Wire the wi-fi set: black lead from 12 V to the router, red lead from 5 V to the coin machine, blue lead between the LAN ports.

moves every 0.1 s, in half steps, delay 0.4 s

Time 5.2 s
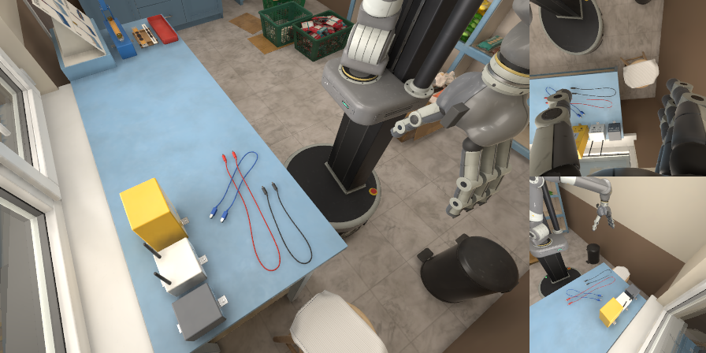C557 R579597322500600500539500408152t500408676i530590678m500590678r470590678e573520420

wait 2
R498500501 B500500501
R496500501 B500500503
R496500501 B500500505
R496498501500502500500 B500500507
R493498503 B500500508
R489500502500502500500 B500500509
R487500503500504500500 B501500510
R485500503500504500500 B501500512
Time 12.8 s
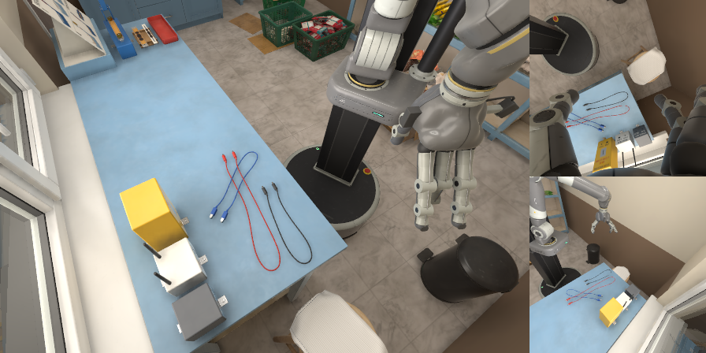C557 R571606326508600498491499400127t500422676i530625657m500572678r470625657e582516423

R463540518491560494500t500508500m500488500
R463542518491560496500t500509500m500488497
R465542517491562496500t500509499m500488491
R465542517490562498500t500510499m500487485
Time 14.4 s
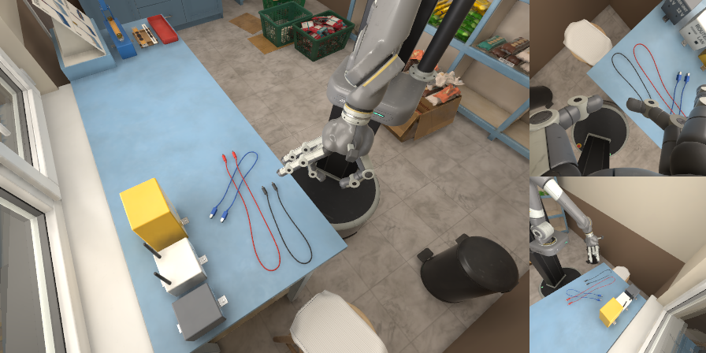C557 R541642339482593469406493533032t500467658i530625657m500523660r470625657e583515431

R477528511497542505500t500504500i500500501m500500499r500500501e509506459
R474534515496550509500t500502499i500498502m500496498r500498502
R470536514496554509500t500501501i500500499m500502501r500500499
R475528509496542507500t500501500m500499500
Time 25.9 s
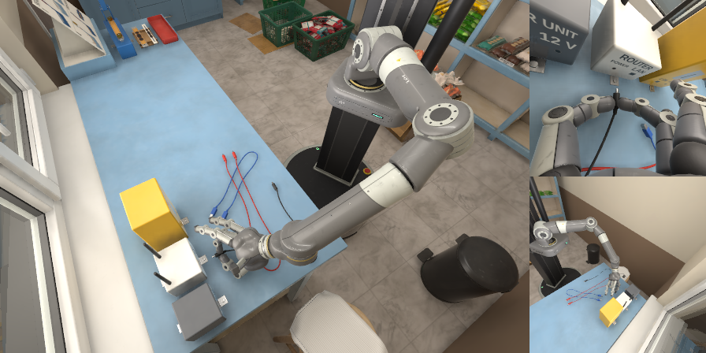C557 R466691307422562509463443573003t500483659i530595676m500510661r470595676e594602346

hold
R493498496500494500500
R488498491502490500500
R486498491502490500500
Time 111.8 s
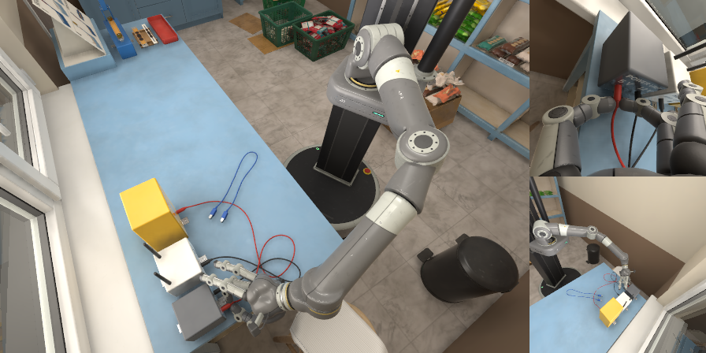C557 R477693275420561500456443569005t500484657i530612667m500512659r470613666e593620346

Rm500499500
hold
hold
R521488505t500497500m500503500
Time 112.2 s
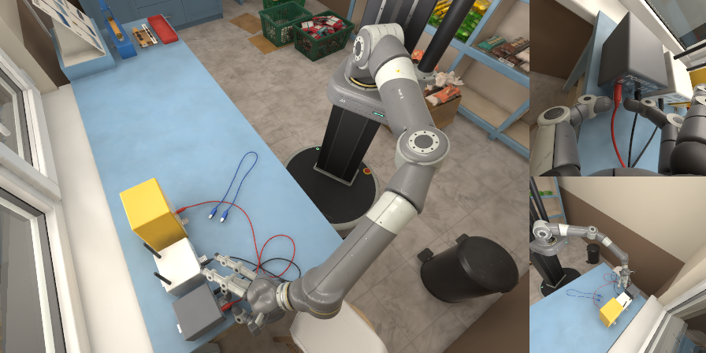C557 R477693275420561500456443569017t500479658i530624658m500519660r470624658e593620346

R540474513498498500500
R538470531497492497500
R523476551495488497500
R515478561493486496500
R510482564491484494500
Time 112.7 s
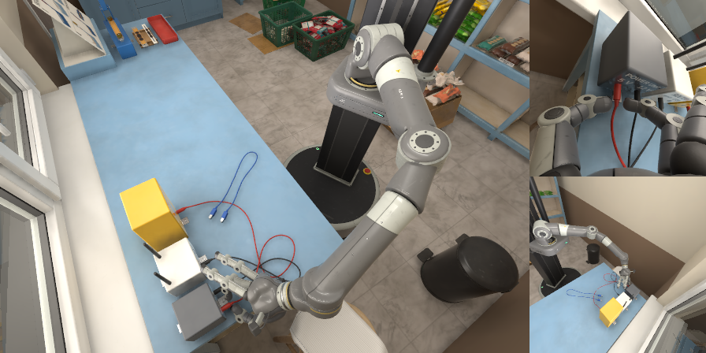C557 R480692276421561499456443569018t500478658i530625657m500520660r470625657e599617346

R496488569492484492500
R483492572492484492500
R481494574492482492500
R482496576490480491500
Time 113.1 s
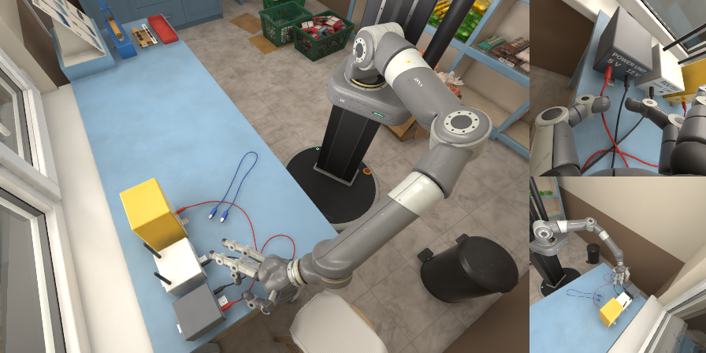C557 R485686286423562488448448567022t500476658i530625657m500521660r470625657e610599349

R482498576490480491500e395390537
R480498579490480491500e392410543
R477504591489476487500e382428547
R474510605487472485500e381450544
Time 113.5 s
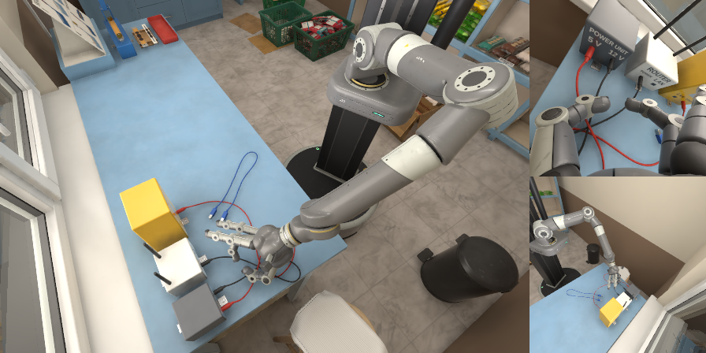C557 R482685302429565474436455563022t500476658i530625657m500521660r470625657e597573354

R476518605488472483500e389476536
R477520601490472483500e384490539
R479520592491476484500e385494545
R477516583493480486500e397500546
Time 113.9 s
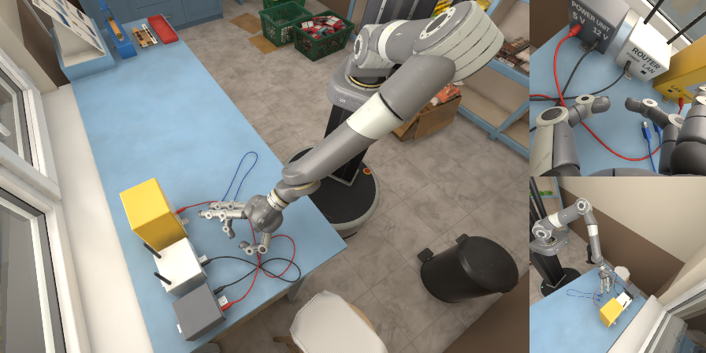C557 R478685321439567457423465554022t500476658i530625657m500521660r470625657e574558362

R481512563494484488500e420504537
R488510544498488491500
R492506527499492496500
hold
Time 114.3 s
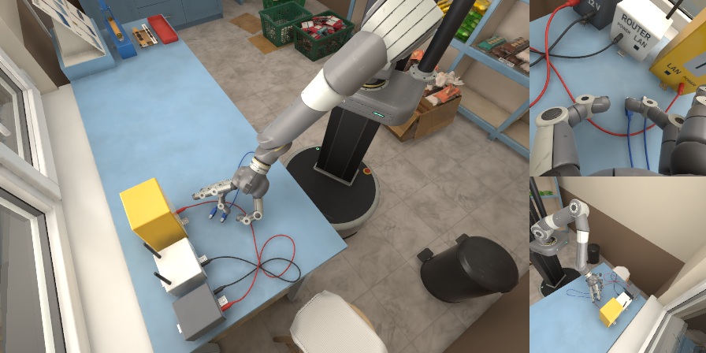C557 R474689341456569442411477540022t500476658i530625657m500522660r470625657e551557371

hold
hold
hold
hold
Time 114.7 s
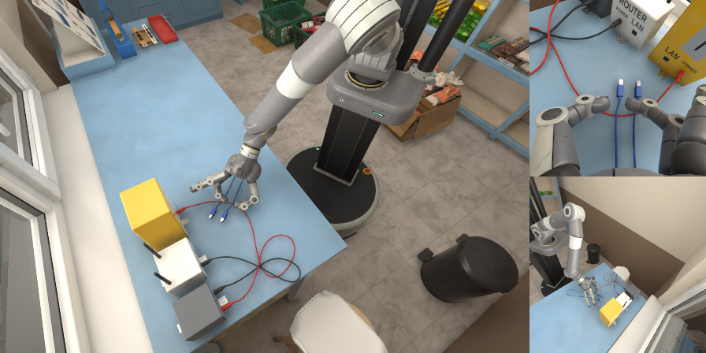C557 R472691349464570438407483533022t500476658i530625657m500522660r470625657e543557375

R498500501
hold
hold
hold
R493508494500502500500
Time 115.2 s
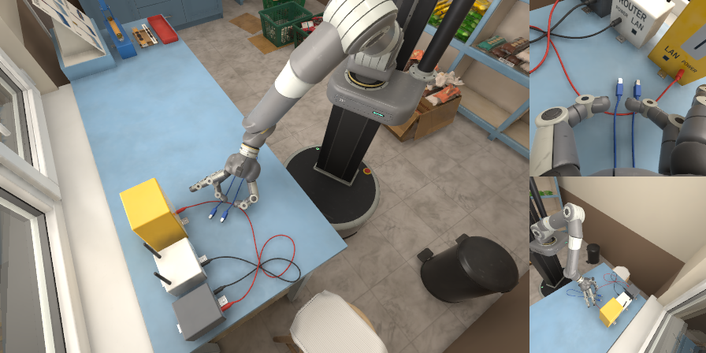C557 R472691349465570438407483533022t500476658i530625657m500522660r470625657e543557375

R486516489
R482522481
R480524479500502500500
R486522480
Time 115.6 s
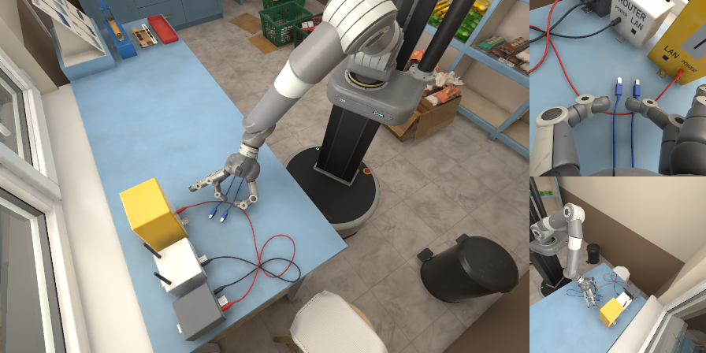C557 R471691349464570438407483534022t500476658i530625657m500522660r470625657e543558374

R491518484e499522485
R494512488
R496508491
hold
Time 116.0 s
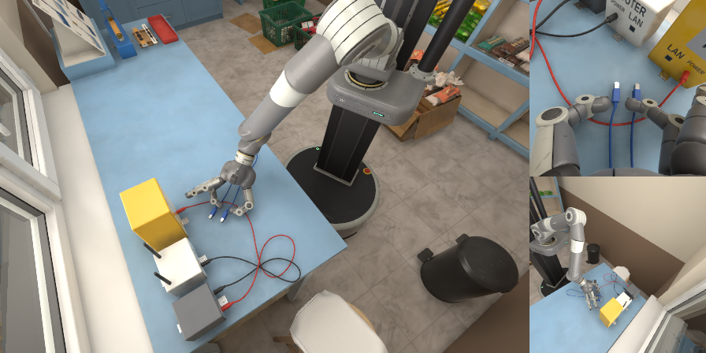C557 R467696345464570438408483534022t500476658i530625657m500522660r470625657e540563372

hold
hold
Rt500506500m500496501
hold
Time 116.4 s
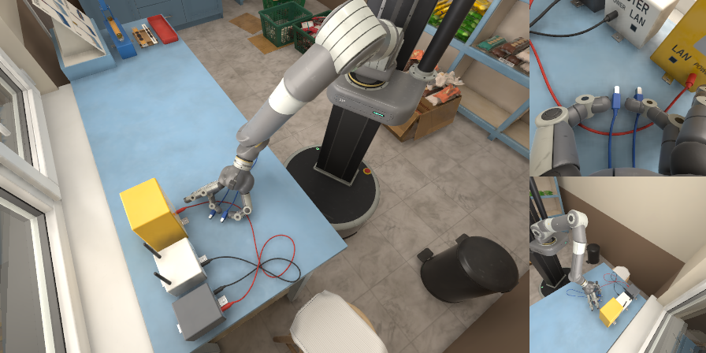C557 R466698343464570438408482535021t500476658i530625657m500521659r470625657e541566371

Rt500506500
Rt500504500m500495500
Rt500503500m500495500
Rt500503500m500495500
Rt500499499i500499501m500499499r500499501
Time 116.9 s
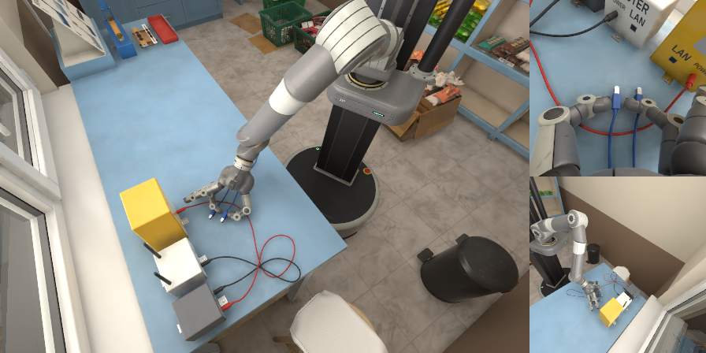C557 R466698343463570438408482535014t500480658i530625657m500518660r470625657e541566371

Rt500501498i500497503m500496497r500496504
Rt500503497i500492506m500493495r500493506
Ri500491507m500494497r500493506
R500496500t500503499i500492506r500492506
R502488499t500502500i500492506m500497500r500492506
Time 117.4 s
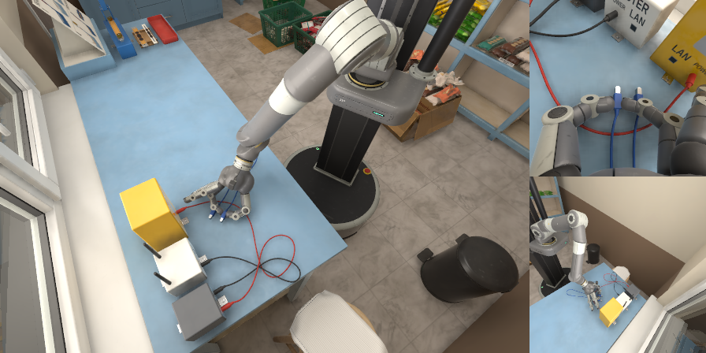C557 R466698343463570438408482535009t500482658i530624658m500515660r470624658e541566371

R509484488t500501500i500492505m500498500r500492506
R519488472i500493505r500492505
R526492459500502500500t500502499i500495503m500497499r500495503
R528496457e537496482
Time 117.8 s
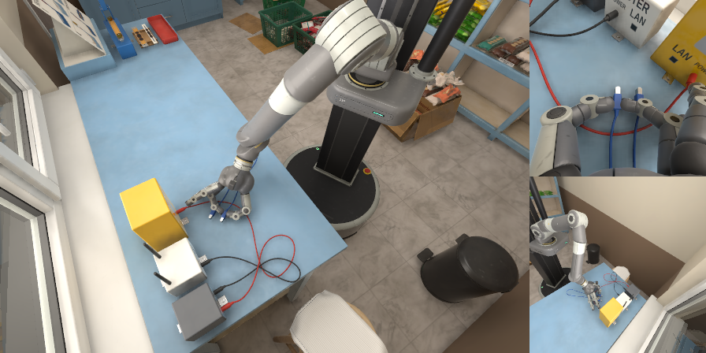C557 R466698343464570438408483535008t500483657i530615665m500514659r470616664e541565371

R530498458e537500480
R530500458
R525504463500502502500
R518508473i500501499m500496498
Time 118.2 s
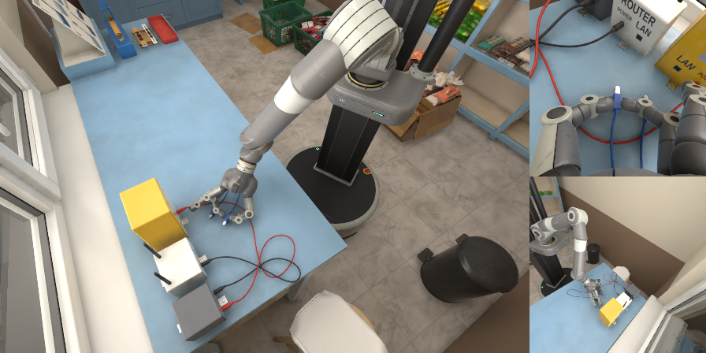C557 R471695336463570438408483535009t500482658i530607670m500515660r470608670e547562369

R512512484
R506514493
R500510498i500503499m500497499r500501500
R500504500t500499500i500509494m500501500r500506496
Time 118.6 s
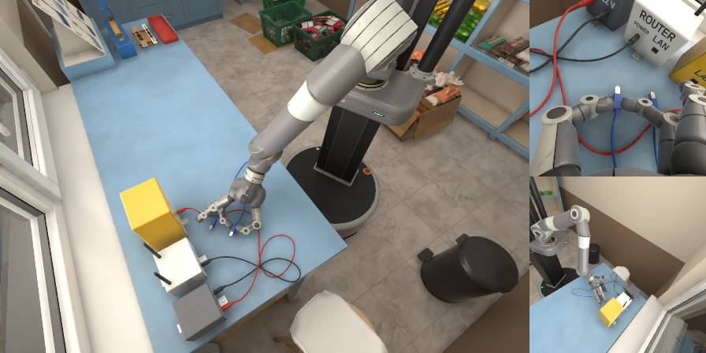C557 R477696328462569439409482536009t500482658i530606671m500515660r470608669e553563366

Rt500496500i500514490m500504500r500510492
Rt500495500i500514489m500505500r500511492
Ri500510492m500505500r500512491
hold
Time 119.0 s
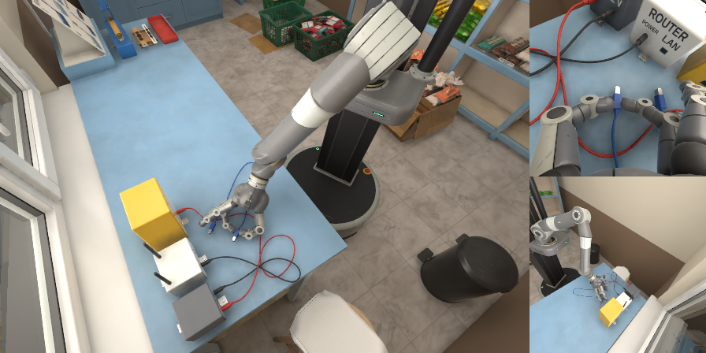C557 R478698326462569439409482536009t500482658i530609669m500514660r470610669e553564365

Rm500501500
Ri500501499
Rt500499501
hold
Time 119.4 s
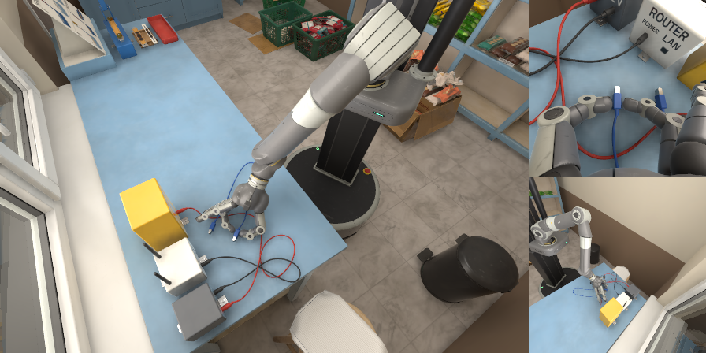C557 R478698326462569439409482536018t500478657i530623658m500520660r470623659e553565365

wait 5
R502492500500500498500
R500482502t500498501m500501500
R497474505t500499500e506480510
R493472511e506480510
R484478527500504500500m500501500e495484513
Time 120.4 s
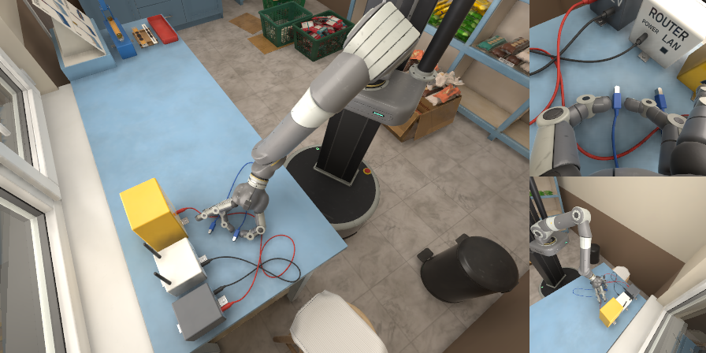C557 R478698327463570439408483536019t500477658i530624657m500520660r470623658e553564365

R473486545500508500500e484488517
R469494556500508500500e478494517
R469496556500508500500e476498515
R469498556500510500500e474498515
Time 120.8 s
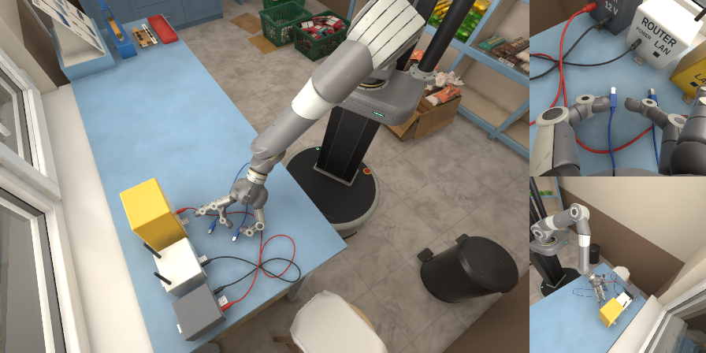C557 R476692330462570439409483538021t500476658i530624657m500521660r470623658e553559368

R469498554500510500500e474500515
R473498547500508500500e479502512
R479498538500506500500e483502510
R484498527500504500500e488500507
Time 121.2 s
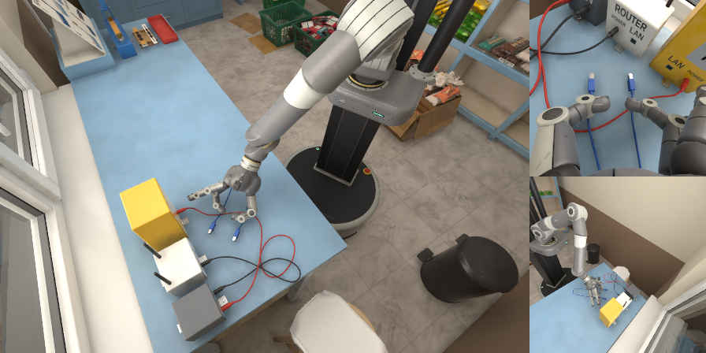C557 R469691342458570442412483544022t500476658i530624657m500521660r470623658e548558371

R488498518
R494500509500502500500
hold
R502500500
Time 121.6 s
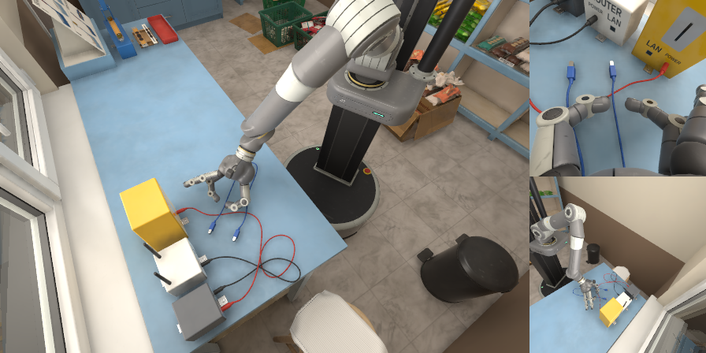C557 R464691351455570444414483548022t500476658i530624657m500521660r470623658e544558374

hold
R500500498500502500500
R501500486500512500500
R502500472500524500500
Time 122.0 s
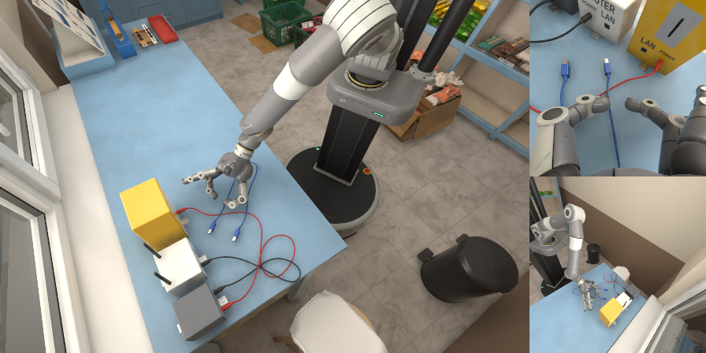C557 R463691352455570444414483549022t500476658i530624657m500521660r470623658e543558374

R504498456500538500500e569506458
R504498446501548502500
R508498448501546502500
R509500461502536500500
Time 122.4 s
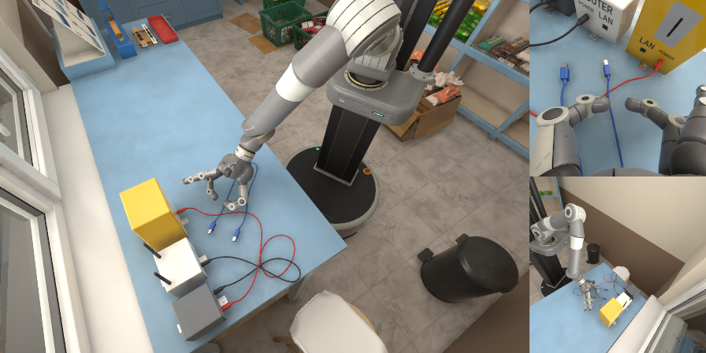C557 R463691349450570449419483556022t500476658i530624657m500522660r470623658e547558372

R502500474500526500500r500502498
R503500480500518502500
R502500490
hold
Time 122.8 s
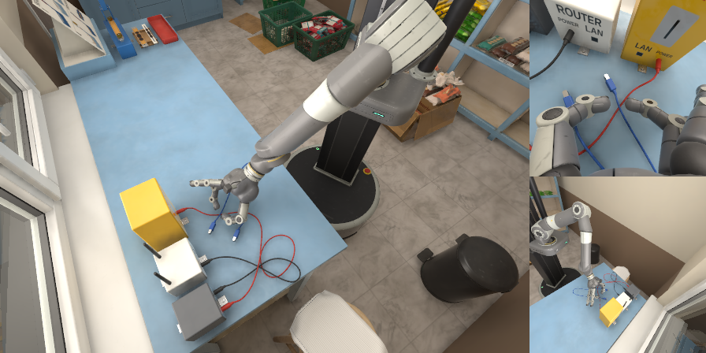C557 R464691339437570467440483578022t500476658i530625657m500522660r470623658e564561363

hold
hold
R493508496t500496500m500503500
R485516494500502500500
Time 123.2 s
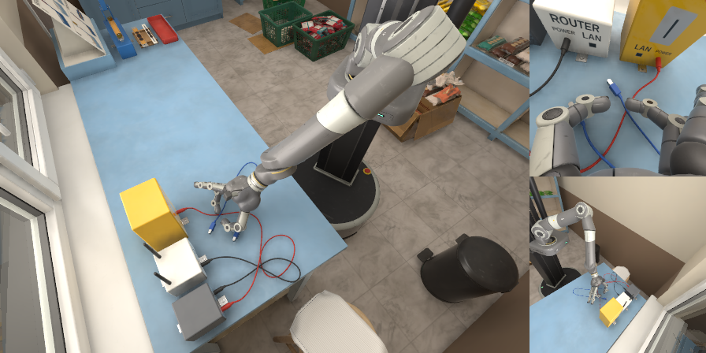C557 R464691337434570472447483583022t500476658i530625657m500522660r470623659e570564360

R477524493m500503500
R474526488
R478524491
R483518492
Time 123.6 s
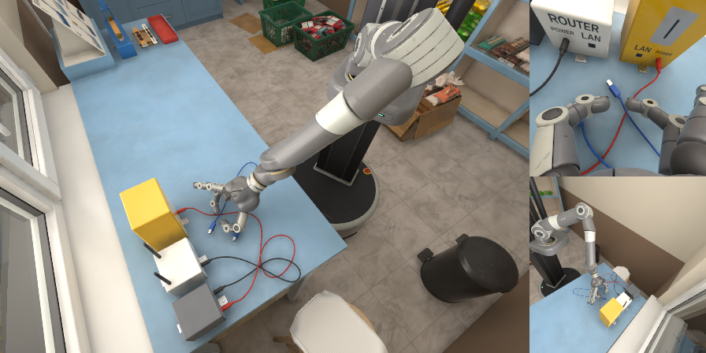C557 R462693337434570473447483583026t500474658i530625657m500523660r470623659e568566359

R489512493
R493506496
hold
R500502500
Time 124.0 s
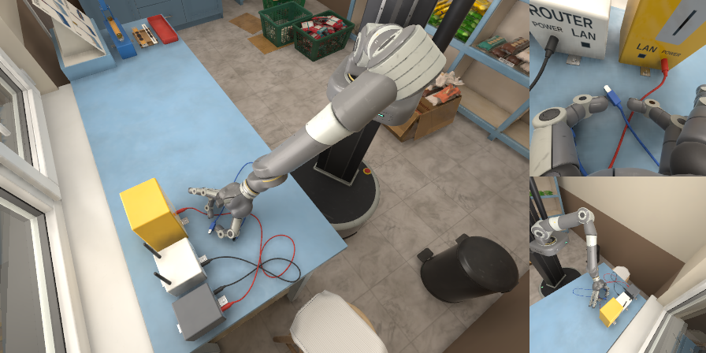C557 R458698334434570473448483583029t500473658i530625657m500525660r470623659e564571357

hold
R500502500502500500500
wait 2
Rt500505501m500496500r500502498
Rt500506501m500495500
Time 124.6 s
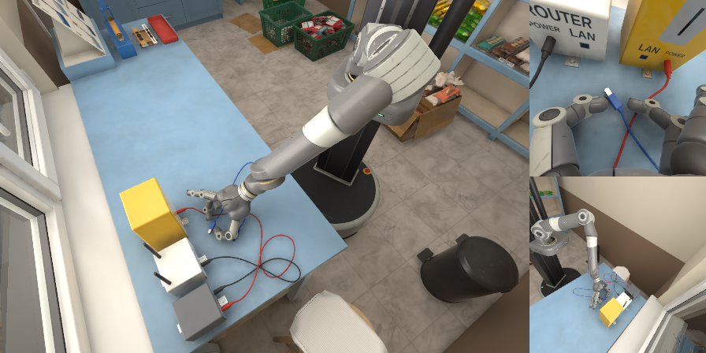C557 R457698334434569473448483583029t500473657i530625657m500525660r470623659e563572357

Rm500495500
Rt500504500m500495500
Rt500503500m500495500
Rt500503500m500499500
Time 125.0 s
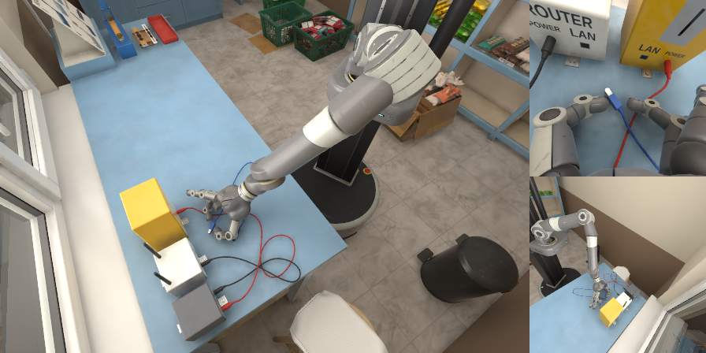C557 R457698333434570473448482583023t500476658i530625657m500522660r470622659e563572357

R500504502t500500499m500501500
Ri500499501m500497499r500502498
Rt500502498i500494505m500493497r500499501
Rt500504498i500493506m500491496r500495504
